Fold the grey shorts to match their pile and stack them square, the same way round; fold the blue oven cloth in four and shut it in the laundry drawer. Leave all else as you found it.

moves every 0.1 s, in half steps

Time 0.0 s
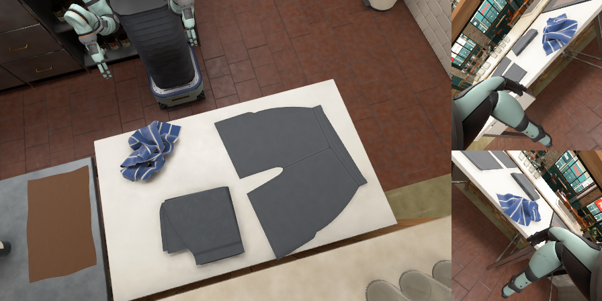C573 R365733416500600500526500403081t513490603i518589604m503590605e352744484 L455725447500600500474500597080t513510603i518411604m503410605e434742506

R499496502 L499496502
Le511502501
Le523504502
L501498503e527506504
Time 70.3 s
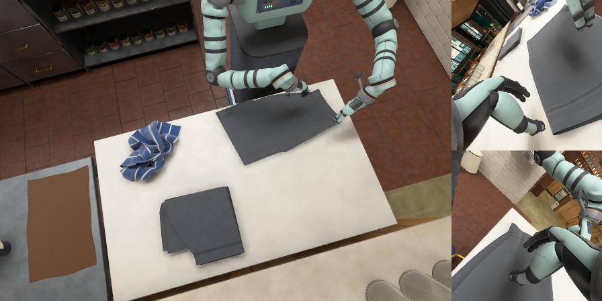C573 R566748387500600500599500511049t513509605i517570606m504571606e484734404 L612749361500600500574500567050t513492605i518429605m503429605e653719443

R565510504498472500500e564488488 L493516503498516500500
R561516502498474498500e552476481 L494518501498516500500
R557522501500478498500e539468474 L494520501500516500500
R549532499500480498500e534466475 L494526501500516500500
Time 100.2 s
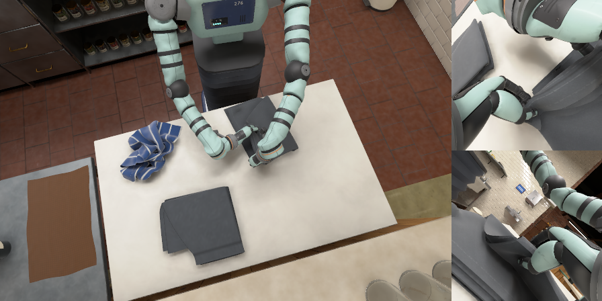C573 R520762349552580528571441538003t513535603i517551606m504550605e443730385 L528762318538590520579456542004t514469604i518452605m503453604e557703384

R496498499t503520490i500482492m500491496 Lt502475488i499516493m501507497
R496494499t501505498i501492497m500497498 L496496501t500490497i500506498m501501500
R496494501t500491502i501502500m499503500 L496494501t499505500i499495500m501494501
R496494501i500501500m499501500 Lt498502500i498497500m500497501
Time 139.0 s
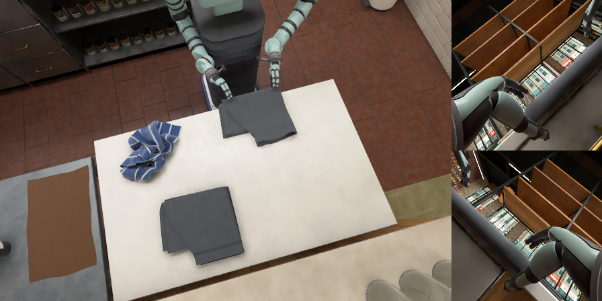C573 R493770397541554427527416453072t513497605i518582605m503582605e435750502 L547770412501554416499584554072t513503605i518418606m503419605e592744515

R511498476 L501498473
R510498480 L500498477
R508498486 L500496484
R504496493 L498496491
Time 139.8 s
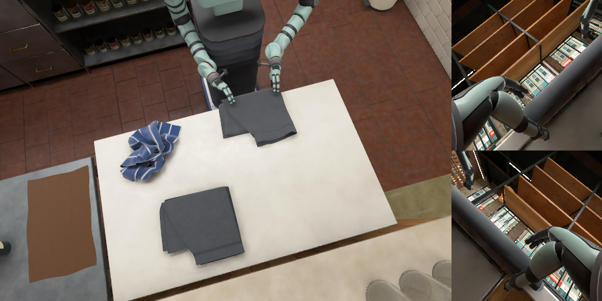C573 R496770392541554427527416453072t513497605i518582605m503582605e437752497 L548770405501555416499584555072t513503605i518418606m503419605e591745511

R500498500501502498500t500507500i500493500m500492500 Lt500494500i500507500m500508500
Rt500511500i500489500m500489500 Lt500490500i500511500m500511500
R500496500500500500500t500510500i500491500m500495500 Lt500490500i500509500m500505500
Rt500502500i500496500m500495500 Lt500498500i500503500m500505500
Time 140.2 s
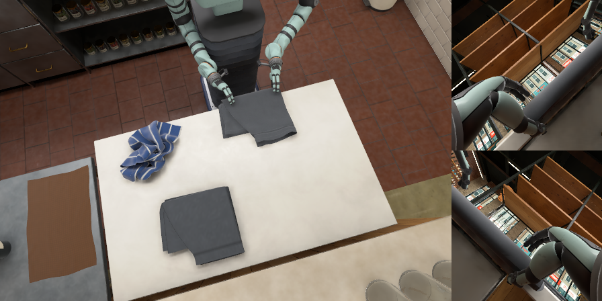C573 R496770391541554427526416452056t513505605i518573606m503573605e438752497 L548770405501554416499584554056t513496605i518427606m503427605e591745511

Rt500502500i500498500 Lt500498500i500502500
R499498502t500502500i500498500m500498500 Lt500502500i500499500m500501500
Rt500512499i500492499m500497499 Lt500493500i500505500m500501500
Rt500502500i500499500m500499500 Lt500500499i500501500
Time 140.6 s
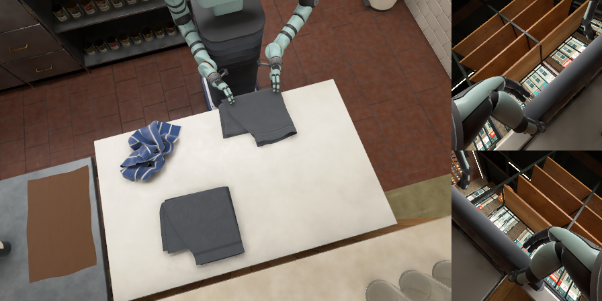C573 R496770391541554427526416452046t513510605i518568605m503570605e438752497 L548770405501554416499584554051t513493605i518430606m503430605e591745511

Rt500506500i500495500m500496500 Lt500498500
Rt500496500i500504500m500501500 Lt500492499i500506499m500506499
Rt500502500i500497500m500498500 Lt500498500i500503500m500503500
Lt500496500i500505500m500505500
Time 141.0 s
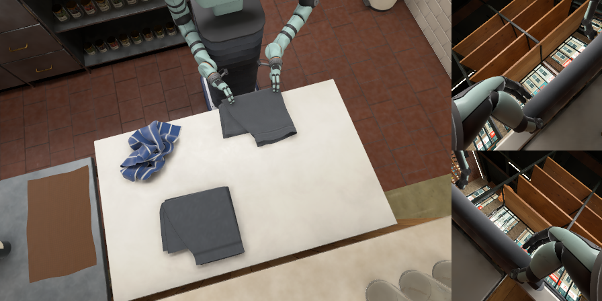C573 R496770391541554427526416452043t513512605i518567605m503568605e438752497 L548770405501554416499584554042t513488605i518434605m503433605e591745511

Rt501511498i500491499m500496499 L499496502t500497500i500502500m500501500
Rt500502500i500498500m500496500 Lt501489499i500507499m500503500
Rt500508499i500495499 Lt500499500i500502500m500501500
Rt499497501i500503501m500499501 Lt500495499i500505499m500503499
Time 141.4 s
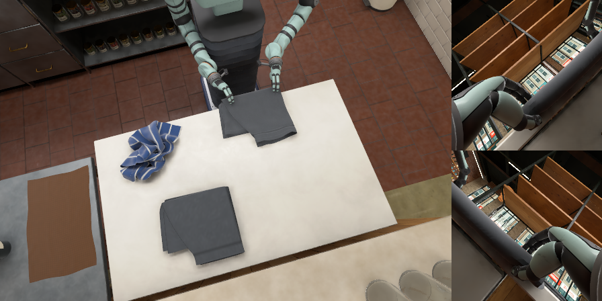C573 R496770391541554427526416452033t513517604i518561605m503564605e438752497 L548770405501554416499584554032t513483604i518439605m503436605e591745511

R498496499t500501500i500498500m500498500 Lt500490498i500508499m500506499
Rt500502500i500497500m500495500 Lt501479494i500514496m500509498
R499496502 L500496500t503471489i499519494m500512497
R499496502t500501500i500499500m500498500 Lt502477491i499517494m500510497
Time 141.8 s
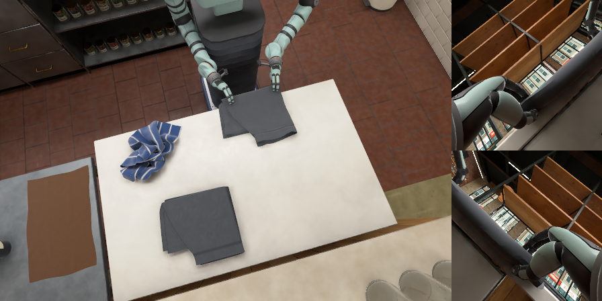C573 R496770391541554427526416452029t513518604i518559605m504561605e438752497 L548770405501554416499584554014t513472602i518447604m503443604e591745511

Rt500512497i500493498m500497499 Lt501487496i499511497m500506499
Rt502522493i499486496m500494498 Lt501494498i500508498m500503500
Rt503529489i499482494m500491497 Lt501492497i500510497m500503500
Rt503525489i499483494m500491497 Lt502482492i500516494m501508498
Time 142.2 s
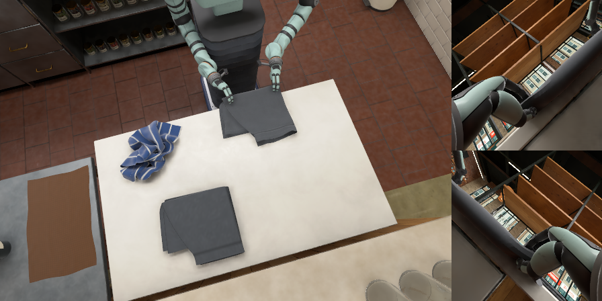C573 R496770391541554427526416453007t515534601i517552603m504555603e438752497 L548770405501554416499584554007t514468602i517449604m503448603e591745511

Ri500484494m500493498 Lt502480491i499518494
R498498499t502518491i500482493m500493498 L498496499t502478489i499519492m500509497
Rt502519491i500481493m501492498 Lt502477489i499520492m500509497
Rt501520490m501491497 Lt503476488i501521491m500509497
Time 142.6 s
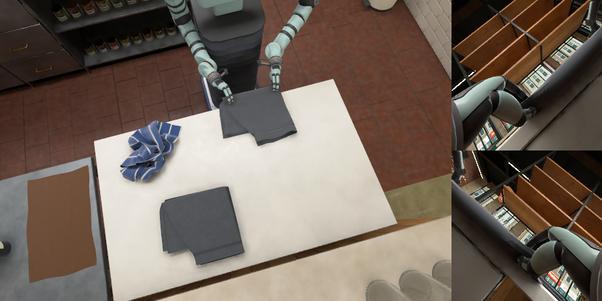C573 R496769391541554426526416453005t515535601i517552604m503553604e438752497 L548769405501554416499584554005t513467602i515450604m503450604e591745511

Ri499480492 L500500500
Rt502521489i499479491m500490496 Lt503475487i499522490m500510496
Rt502521489
hold
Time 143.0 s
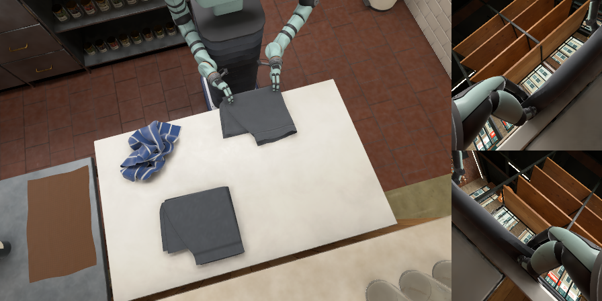C573 R496769391541554426526416453004t515536601i517552605m504552604e438752497 L548769405501554416499584554004t514467602i517450605m503451604e591745511

Ri498479491m500490496 Lt503474487i499523490m501510496
Rt500522488
Lm501511495
Ri502478491 Lt502473486i498523489
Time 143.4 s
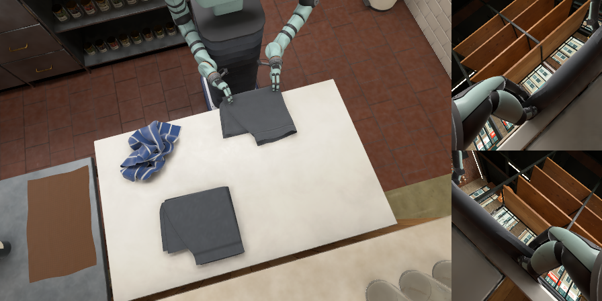C573 R496769392541554426526416453003t514536601i513551604m503551604e438752497 L548769406501553415499585553004t515468603i519451606m503451605e591745511

Lt502472485m501511495
R498498499t502522488 L499498498i498524489
R499488498502502501500t502523488m501491496 L501486496504500501500
R499474496505504503500 L502474494506498502500e507496498
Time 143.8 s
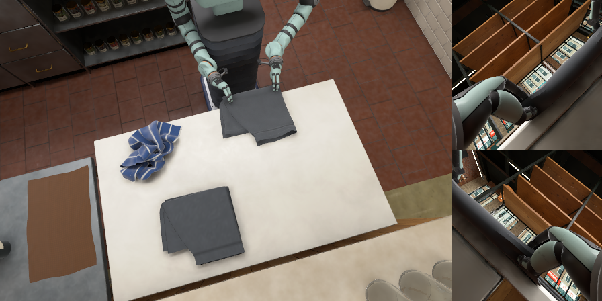C573 R496768391541554426526416452002t515536601i516551605m503551604e438752497 L548768405501554416499584554003t514467603i517451606m503452605e591745511

R502466494507504504500i501478490 L500466492508496500500i499524488m501512495
R500462492507502504500m500491496 L501462490508496500500
R501460490507500504500 L501460488508498500500
R502458486507500504500 L504458486508500500500t503471485m500512494
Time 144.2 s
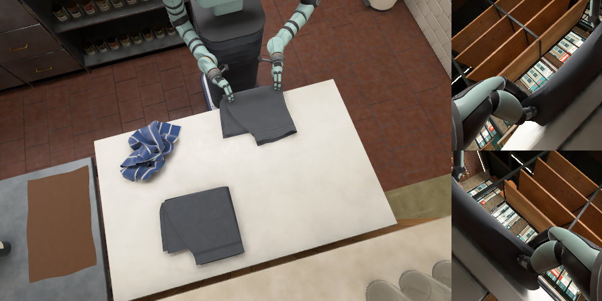C573 R497760389537560429528420447002t516536602i517551605m504550604e435752494 L549760403503560420497580560003t514468603i518452606m504452606e592744510

R505456483507500504500m500491496 L505456483510500501500
R506456479509500504500t500523487i499478490e496506462 L506454479510500501500i498524488
R507454475511500505500e500506454 L507454475511500499500
R507452473511500505500m501491496e500506444 L508452471513500499500t503470484
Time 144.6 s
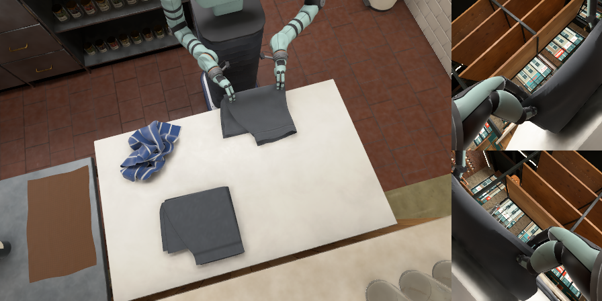C573 R498751384535567434531426441002t517536602i519551605m503549604e433754485 L550751397503567426497575567003t515468604i519452606m503452606e596742504

R506452470511500507500t500524487e499504435 L506450470512500501500m501512494
R506450469511500507500i497478490e492500421 L506450470512500501500i497524488
R509446467511500505500e486494412 L506448469512500501500
R508446469509500504500m500491496e486488405 L507448467513500499500
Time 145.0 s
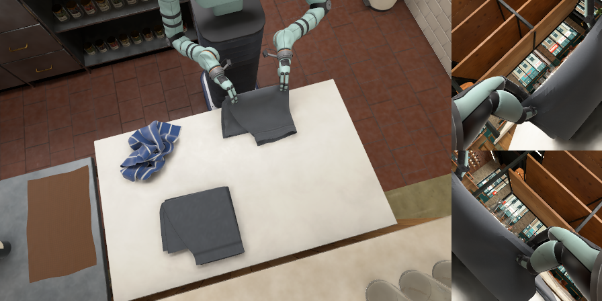C573 R500742377532573440534432435002t517535602i519550605m504549605e431754468 L552742391502573431497569573003t515468604i519452606m504452606e600737493

R508446469509502506500t500525486i497477489e493484409 L509446467511500499500
R507446467511502507500m500490495e510482416 L509444467510500501500
R507442465511500505500e517476420 L509442467512500501500
R509442465509500504500t500526486e516470417 L509444465512500501500
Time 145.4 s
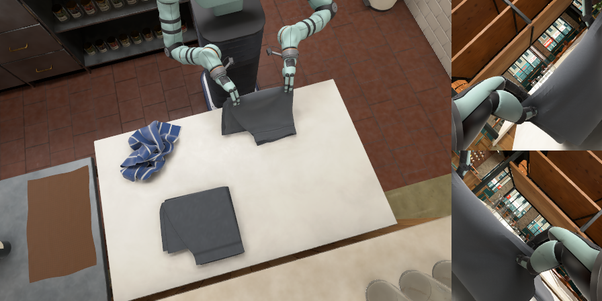C573 R502731370529579446536438430001t517535602i519550606m503549605e432750449 L554731383502579438497562579003t515468604i519452606m504453606e603731480

R510442463507500504500e521468423 L510444463510500501500
R510446461507500504500 L510446461508500500500
R508448461505500503500 L511446459504500499500
R511448459 L511448459e504458453
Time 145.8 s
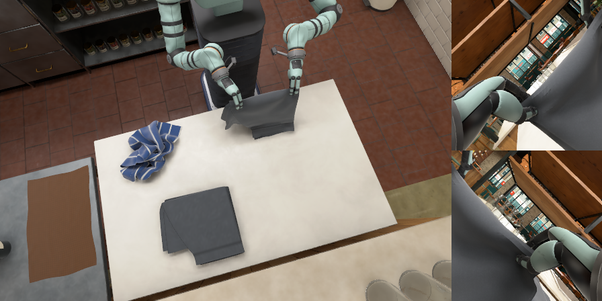C573 R504720361526583450538444427001t517535603i519550606m503549605e437743434 L556720374502582443497557582003t515468604i519452606m504453606e603723468

R511448457 L511448457m500512494
R512448456 L512448456
R510450453497500497500 L512450454498500499500
R511454451 L513454452496500499500
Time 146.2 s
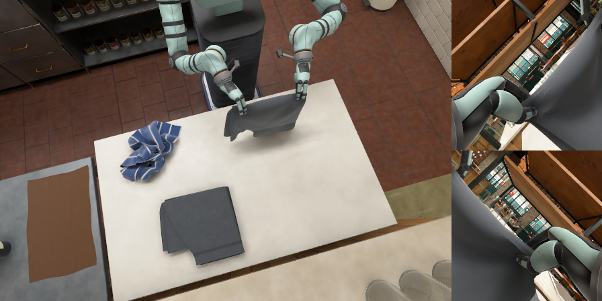C573 R507710350527582450538443427001t517535603i519550606m503549605e442735424 L559710364502582443497557582003t515468604i519452606m504453606e604715459

R513460450494500498500 L513458450494500500500
R513464450494500498500 L513466450494500500500
R511476449495502497500 L513476450494500498500
R511484449493502496500 L513484450494500498500
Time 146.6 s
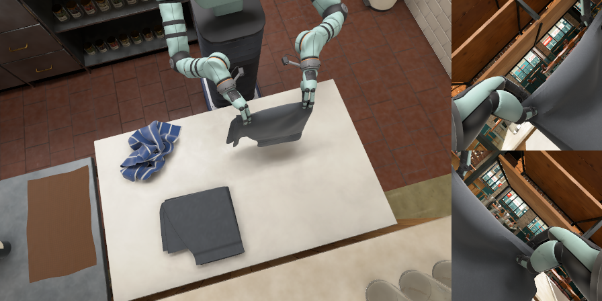C573 R511703337528580447537440429001t517535603i519550606m503549605e446727416 L562703350502580440497560580003t515468604i519452606m504453606e601709453

R511490451493500496500 L513490452492500500500
R511494451492500498500 L513494452492500500500
R511494451491500496500 L513496452492500500500
R510494453491500496500 L512496454490500499500
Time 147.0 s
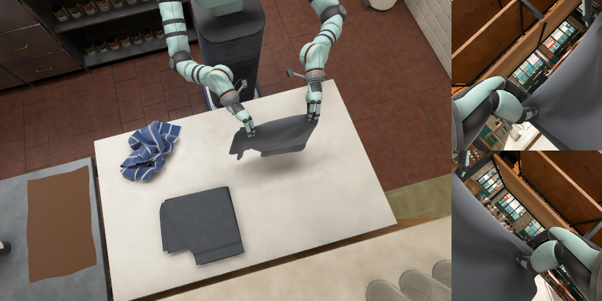C573 R514702325530577443535436432001t517536602i519550606m503549605e447721412 L565702338501577436497564577003t515468604i519452606m504453606e598706448

R510496453491500496500 L512496456488500499500e481486478
R510496455489500495500 L512496456488498499500i497524487
R509496457489500495500 L511496457488498499500
R509498457489500495500 L511498459490500497500
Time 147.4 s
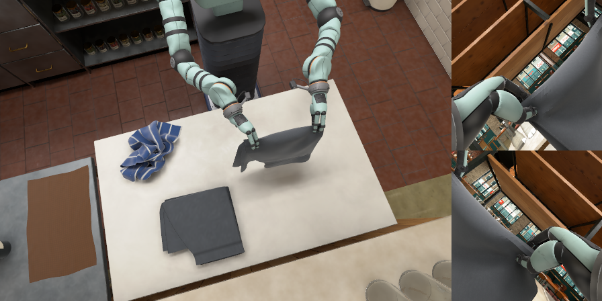C573 R517701314532572438533430437001t517536602i519550606m503549605e450715408 L568701328502572430497570571003t515468604i519452606m504453606e593703443

R509498459489500495500 L511498459490500497500
R510498463491500496500i498476489 L510498461488500499500
R509498465491500496500 L509498465488500499500
R507498467491500496500 L509498467490500499500
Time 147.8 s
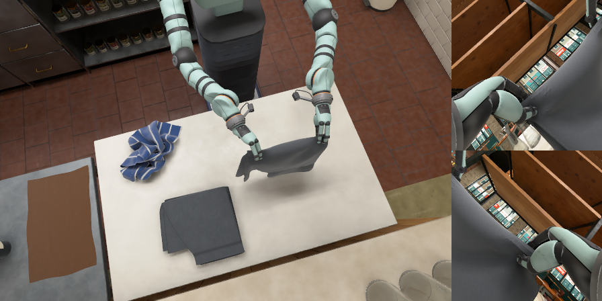C573 R519701306535567434531426441001t517536602i517550606m503549605e453708405 L571701319503567426497574567003t515468604i518452606m504453606e587701439

R506498469491500496500m501490495 L508498469490500499500
R507498473491500496500 L507496473490500499500
R504496486t501526485 L504498486
hold
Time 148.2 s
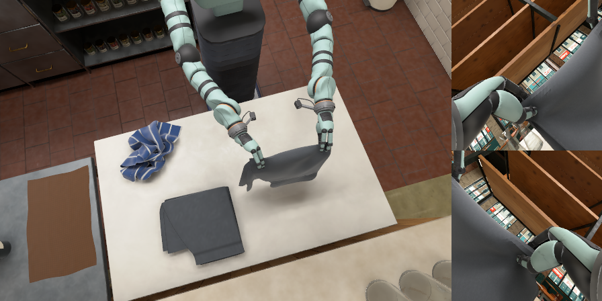C573 R521702299537563431529422445001t517536602i517550606m503548605e458702404 L572702313502563422498578562003t515468604i518452606m503453606e580698435

hold
hold
hold
hold
